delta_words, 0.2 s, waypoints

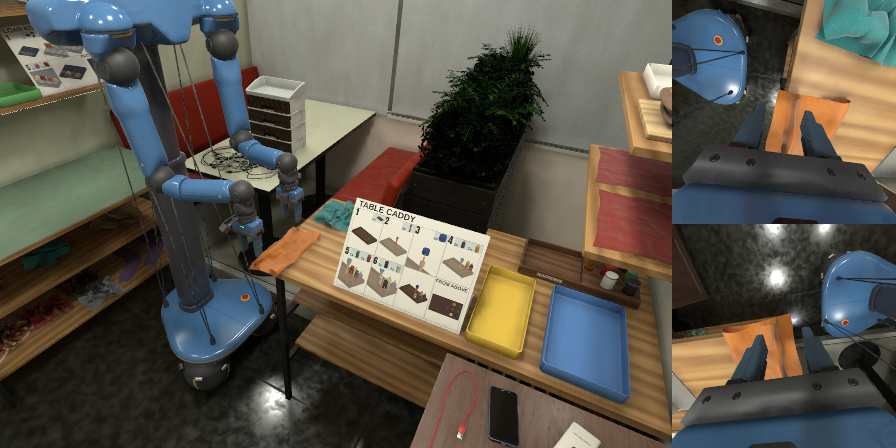R -271 848 1085, 4 100 -3, -88 5 48, 50. L -152 847 1298, 4 100 -3, 87 -5 -49, 50. Base. Camera 915, 1 56 83, 100 -2 0

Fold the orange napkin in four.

R left 1 tipaway 0 L left 1 B500500500
